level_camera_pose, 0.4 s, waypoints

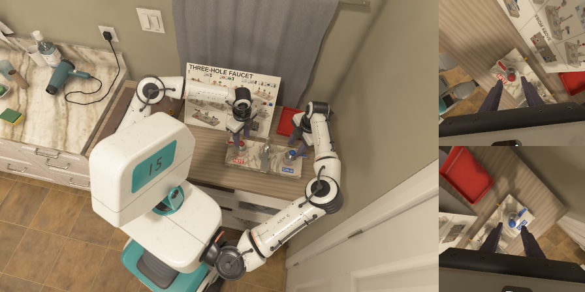R 301 971 550, -6 100 1, 35 3 -94, 50. L 85 971 597, 6 100 -1, 68 -3 73, 50. Base. Camera 1115, -1 86 50, 100 1 0
R575743388494600501535503406050 L521743399506600499568497573050 B500500500

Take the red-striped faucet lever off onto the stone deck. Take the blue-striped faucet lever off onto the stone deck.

R575752388493600502481501402050 L522752399507600498523500597050
